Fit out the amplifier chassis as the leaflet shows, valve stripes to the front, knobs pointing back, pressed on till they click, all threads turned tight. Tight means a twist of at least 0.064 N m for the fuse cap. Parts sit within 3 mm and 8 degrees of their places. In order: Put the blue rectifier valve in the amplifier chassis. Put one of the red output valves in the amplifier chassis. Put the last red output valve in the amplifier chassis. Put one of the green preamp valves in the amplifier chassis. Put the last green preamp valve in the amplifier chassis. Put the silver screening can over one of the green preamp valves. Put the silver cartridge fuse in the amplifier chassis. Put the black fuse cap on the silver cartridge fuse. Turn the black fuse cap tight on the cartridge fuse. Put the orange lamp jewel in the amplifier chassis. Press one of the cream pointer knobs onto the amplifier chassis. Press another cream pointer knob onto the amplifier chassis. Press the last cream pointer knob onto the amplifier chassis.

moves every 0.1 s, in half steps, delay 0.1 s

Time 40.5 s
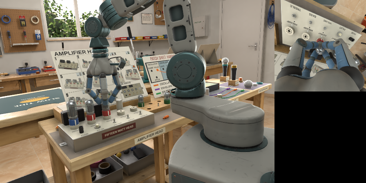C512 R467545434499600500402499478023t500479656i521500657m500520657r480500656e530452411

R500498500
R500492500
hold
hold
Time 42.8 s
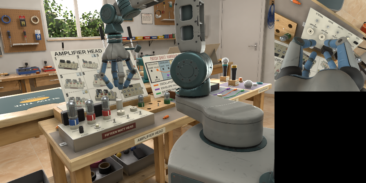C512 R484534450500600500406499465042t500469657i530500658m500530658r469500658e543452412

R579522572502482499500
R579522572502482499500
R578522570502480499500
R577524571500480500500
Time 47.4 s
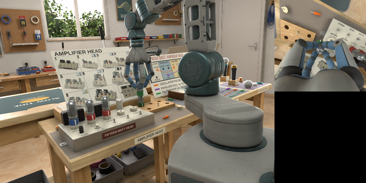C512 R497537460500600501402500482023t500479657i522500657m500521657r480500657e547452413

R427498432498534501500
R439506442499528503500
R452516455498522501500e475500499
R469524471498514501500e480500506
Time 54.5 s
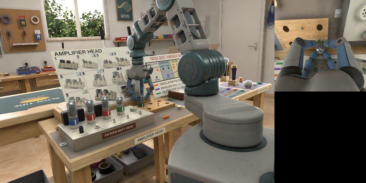C512 R501558489501600500402501518032t500475658i527500658m500526658r473500658e535458436

Rt500505500i495500500m500494500
Rt500505500i495500500m500495500r505500500
Rt500500499i500500499m500500499r505500500
Rt500502499i498500499m500497499r501500500
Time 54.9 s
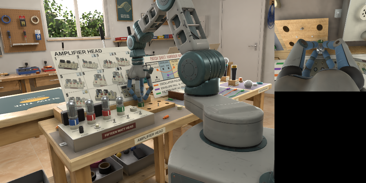C512 R501558489500600500402501518026t500478658i524500658m500523658r478500658e535458436

Rt500507497i491500496m500490496r507500497
Rt500511496i485500494m500484494r512500494
R500492500i485500494m500484493r513500494
R500476500t500510496r513500494
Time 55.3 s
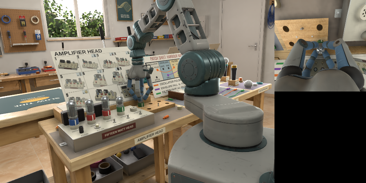C512 R501558489501600500402501518023t500479658i522500657m500522658r479500658e536458436

R499462494
R495454482500496500500
R491452460500492500500
R483454432500486500500t500510495i485500493m500484492r513500493
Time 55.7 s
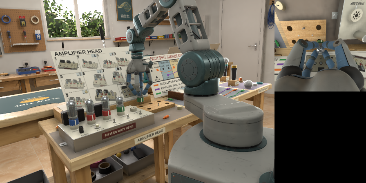C512 R500549485500600500401500515023t500479658i522500658m500522658r479500658e538456430

R480460412500482500500t500511495m500483492r514500493
R478468404498480501500t500512495i483500492m500481491r516500492e531486442
R479474405497480499500t500513494i481500491m500479490r517500491e531490451
R481480415497482499500
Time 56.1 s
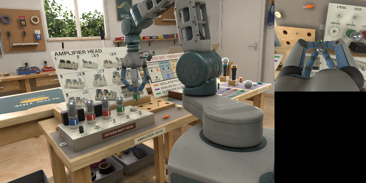C512 R496541466500600501400500502023t500479658i522500658m500521658r480500657e544452418

R481488429497486499500
R488498446497488499500
R493508465
R497518486500498500500
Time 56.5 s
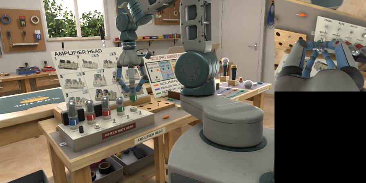C512 R493540454500600500400500493023t500479658i522500658m500521658r480500657e547452412

R498518496
hold
R500502500
hold
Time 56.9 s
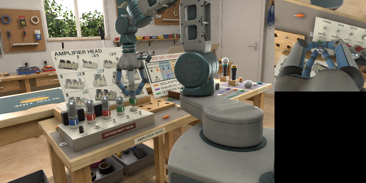C512 R493543453500600500400500493023t500479658i522500658m500521658r480500657e546452413

hold
hold
R500502500498496501500
R500506500498494501500
R501510502498494501500
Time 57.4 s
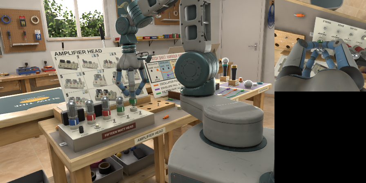C512 R493543453500600499400500491023t500479658i522500658m500521658r480500657e546452413

R500514500
R502516499
R502514499
R500508500
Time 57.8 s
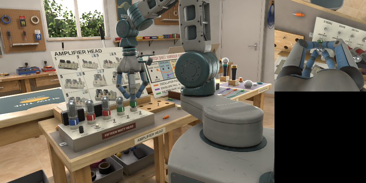C512 R493546453500600499401500489023t500479658i522500658m500521658r480500657e545452414

hold
hold
hold
R500510500t500519490i473500484m501471483r525500485
R500520500t500522488i468500481m501467479r530500481
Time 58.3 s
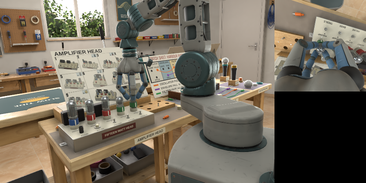C512 R493547453500600499401500489023t500479658i522500658m500521658r480500657e545452414

R500522500i468500480m501466479r530500481
R500528500m501467479
R500528500t500522488r530500481
R500526500
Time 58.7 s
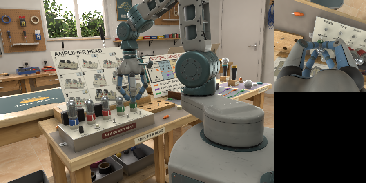C512 R493548453499600499401499489022t500480657i521500657m500521657r481500657e544452415

R500516500
R500506500
R500500500
R500494500
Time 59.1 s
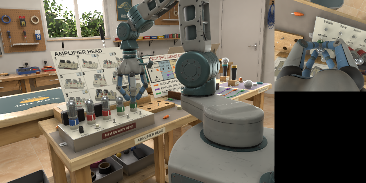C512 R493548453500600499401499489022t500480657i522500657m500521657r480500657e545452414

R500492500
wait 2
Rt500512495i483500492m500482492r516500492
Rt500500499i500500499m500500499r500500499
Rt500498500i502500500m500502500r498500500
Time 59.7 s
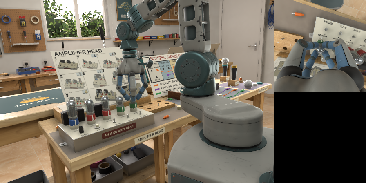C512 R493548453500600499401500489023t500479658i522500657m500521658r480500657e545452414

Rt500496500i504500500m500504500r496500500
Rt500490500i509500500m500510500r490500500
R500500500t500487499i512500499m500512499r488500500
Rt500491500i508500500m500509499
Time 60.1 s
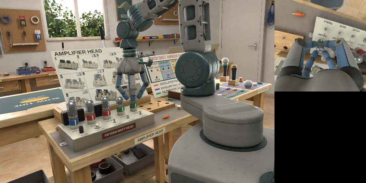C512 R493547454500600499401499489038t500471658i529500658m500529658r473500657e545452414

Rt500497500i503500500m500504499
Rm500501500
hold
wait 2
R501488502
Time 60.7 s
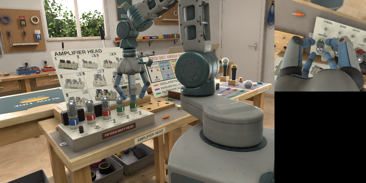C512 R493547454500600499401500489050t500466657i534500657m500535657r466500657e545452414

R505470502
R520454508500502500500
R539446518500504500500
R563454531499506498500
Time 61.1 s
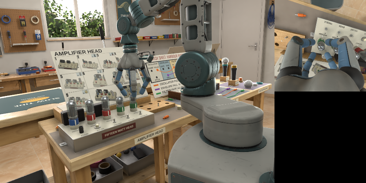C512 R496540455500600499400500490050t500466657i534500657m500535657r466500657e550452411

R581472540499506498500
R590490544500506500500
R593502547502508499500
R595508546502508499500
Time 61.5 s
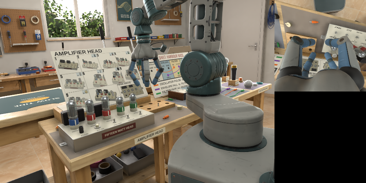C512 R513535463499600499400499495050t500466657i534500657m500535657r466500657e558452410

R594512544500508500500
R594512544499508498500
R593512547501508497500
R593512547502508499500
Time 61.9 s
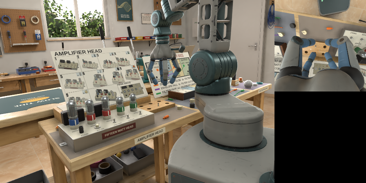C512 R533537473500600499400500500050t500466657i534500657m500535657r466500657e563452412

R593512545502508499500
R594510544502508499500
R593512545502506499500
R593512547502508499500
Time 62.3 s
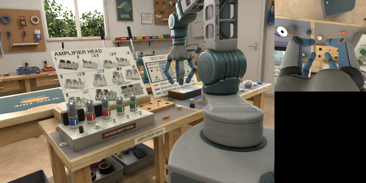C512 R553540483500600499400500506050t500466657i534500657m500535657r466500657e568452417

R593512547502508499500
R589512542502508499500
R583514539502506499500
R568516532502506499500
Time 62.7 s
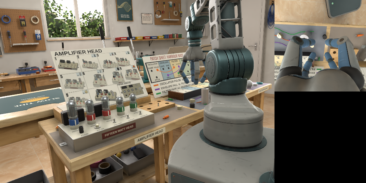C512 R572542493500600500401500511050t500466657i534500657m500535657r466500657e574454426

R553516525
R535518516
R515520508499502498500
R504516503
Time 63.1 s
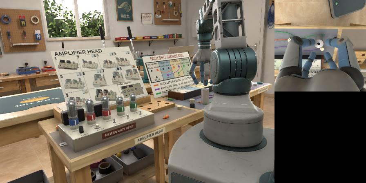C512 R583546497500600500401500513050t500466657i534500657m500535657r466500657e577455431

R498508501
hold
hold
R500500500
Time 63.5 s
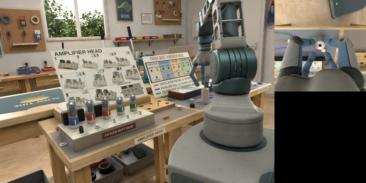C512 R583548498500600500401500514050t500466657i534500657m500535657r466500657e577455431

hold
hold
R502514499
R502526499
R502532499
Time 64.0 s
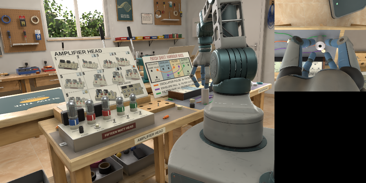C512 R583551497500600499401500514050t500466657i534500657m500535657r466500657e577456432

R500532500
R500526500
R499520498
hold
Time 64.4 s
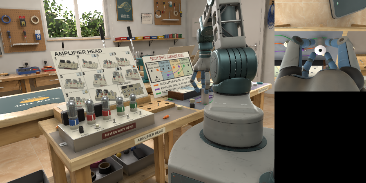C512 R583556497500600499401500514050t500466657i534500657m500535657r466500657e577457435

R500502500
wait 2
Rt500505500i495500500m500495500r504500500
hold
Rt500505500i495500500m500495500r504500500
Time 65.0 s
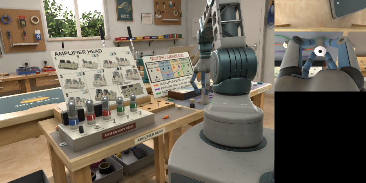C512 R583557497500600499401500514045t500468657i532500657m500533657r467500657e577457435

Rt500505500i495500500m500495500r504500500
Rt500505500i495500500m500495500r504500500
Rt500505500i495500500m500495500r504500500
Rt500499500i495500500m500499500r504500500
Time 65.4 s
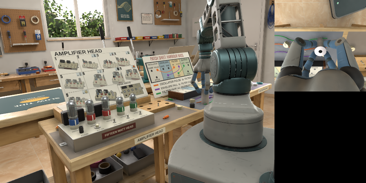C512 R583557497500600499401500514035t500474658i527500658m500528658r472500657e577457435

Rt500501499i499500499m500499499r500500501
Rt500506498i492500497m500492497r506500498
Rt500511496i486500494m500485494r513500494
R500498500t500513494i481500491m500480491r519500491
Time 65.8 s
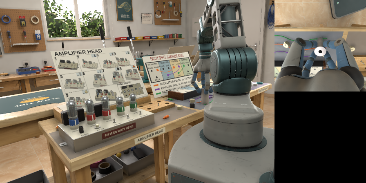C512 R583557497500600499401500514032t500475657i525500657m500526657r473500657e577457435

R496478497t500512495
R488458495r517500492
R469440484t500508497i488500495m500487495r511500495
R447434475i487500494m500486494r512500494e484484452
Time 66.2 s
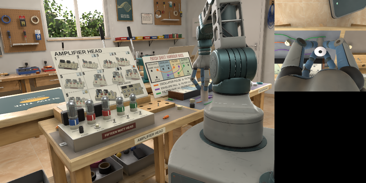C512 R580549496500600500401500514031t500476657i525500657m500526657r474500657e575455430

R426438466
R418448459t500510496i485500493m500484493r514500494
R410458456t500511495i483500492m500482492r516500493
R406466456t500512495i482500492r517500493
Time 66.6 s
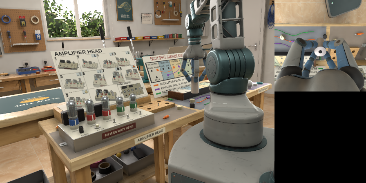C512 R564537488501600500401501514031t500476657i525500657m500526657r474500657e570452419

R405470454
R405474454
R405476454
R404478453
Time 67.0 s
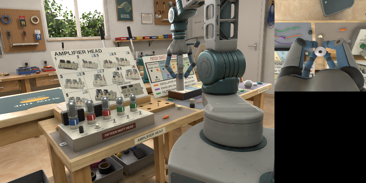C512 R543531478501600500401501514031t500476657i524500657m500526657r474500657e565452411

R402478453
R403478455
R405480454
R405480454
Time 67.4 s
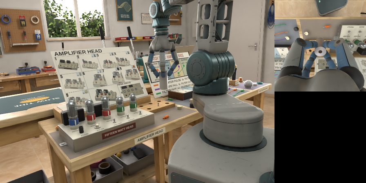C512 R523527468501600500401501514031t500476657i524500657m500526657r474500657e560452407

R405480454
R405480454
R413484457
R423488463
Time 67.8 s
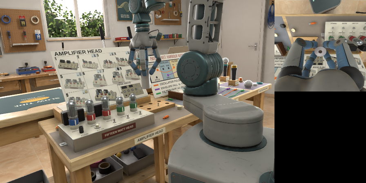C512 R503523458501600500401501514031t500476657i524500657m500526657r474500657e553452407

R439494473
R454500481
R476512488501500502500t500507497i488500495m500487495r511500495
R491520496
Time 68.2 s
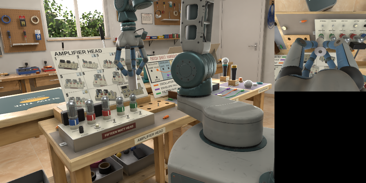C512 R493523453500600500401500514031t500476657i525500657m500526657r474500657e548452408

R500514500
Rt500508497r512500495
hold
hold
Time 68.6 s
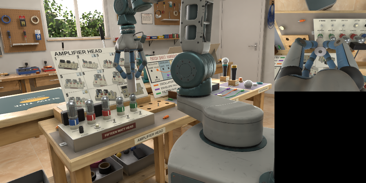C512 R493525453500600500401500514032t500475657i525500657m500526657r474500657e548452408

hold
R502512499498500501500
R502526499
R502540499498500501500
R499546498e499500512
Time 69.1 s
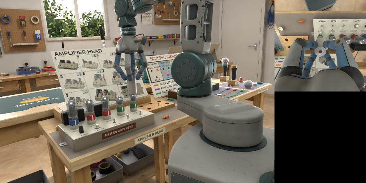C512 R493529453500600499401500514032t500475657i525500657m500526657r474500657e548452409

R500548500i487500494m500486494r513500495
R501546502t500510496i485500493m500484493r515500493
R500540500t500511496i483500492m500482492r516500493
R499534498t500511495i482500491r517500492
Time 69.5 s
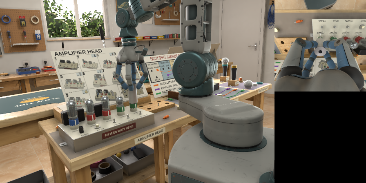C512 R493539453500600499401500514031t500475657i525500657m500526657r474500657e547452411

R500528500
R500522500t500509496i485500493m500484493r514500493
R500512500t500507498i488500495m500487495r512500495
hold
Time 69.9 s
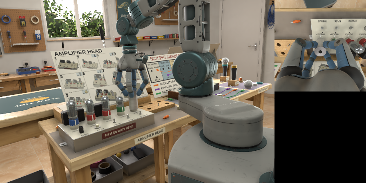C512 R493544453499600499401500514031t500476657i525500657m500526657r474500657e545452412

Rt500508497
hold
R500502500t500510496i485500493m500484493r514500494
R500508500t500514494i478500489m500478489r521500490
R500516500t500514493m500477488r522500489
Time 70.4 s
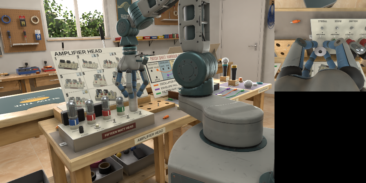C512 R493545453499600499401500514031t500475657i525500657m500526657r474500657e545452412

R500520500i477500488
R500524500t500516492i475500486m500474486r525500487
R500524500t500519491i472500484m500471484r527500485
R500520500t500521489i469500482m500469482r530500483
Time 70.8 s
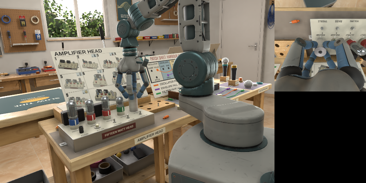C512 R493546453499600499401499514030t500476656i524500656m500525656r475500656e545452413

R500512500
R500502500t500521490
R500496500
R500492500
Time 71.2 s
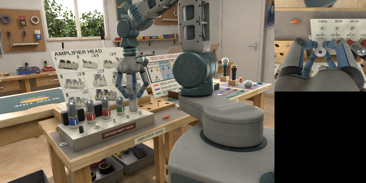C512 R493546453499600499401499514030t500476656i524500656m500525657r475500656e545452412

R500492500
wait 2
Rt500511495i483500492m500483492r516500493
R500492500t500500499i499500500m500501500r500500499
Rt500498500i502500500m500502500r498500500
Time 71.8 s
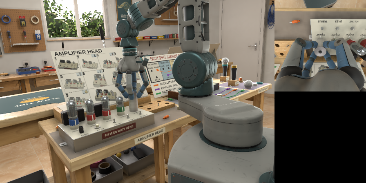C512 R493546453499600499401500514032t500475657i525500657m500526657r474500657e545452412

Rt500496500i504500500m500504500r496500500
hold
Rm500501500
Rt500498500i502500500m500501500
Ri502500500m500501500
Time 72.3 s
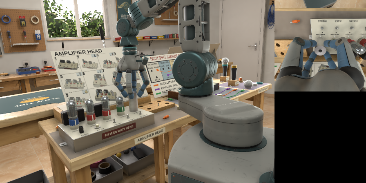C512 R493545453499600499401499514041t500470657i530500657m500530657r470500657e545452412

R500500500t500498500i502500500r499500500
Rm500501500
R501488502t500499501r499500501
R504470503
R509456509
R519448520500498500500
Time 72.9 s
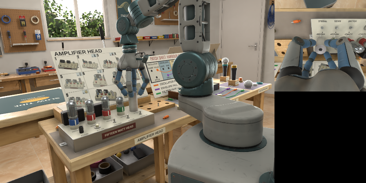C512 R493541454499600499401499514043t500469658i531500657m500531657r469500657e547452411

R532460535500496500500m500501500
R546486551502496499500
R554516562502496499500
R559538567500496500500
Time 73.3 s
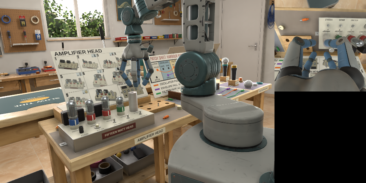C512 R501535462499600500401499512044t500469658i531500657m500532657r469500658e550452413

R559550567499494498500
R558554565502494499500
R555554559502496499500
R550554553502496499500
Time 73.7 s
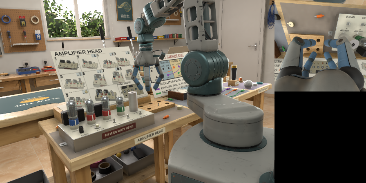C512 R513545476500600499400500508044t500469658i531500657m500532657r469500658e550453422

R542548546
R532540535503498501500
R520532521
R507526510
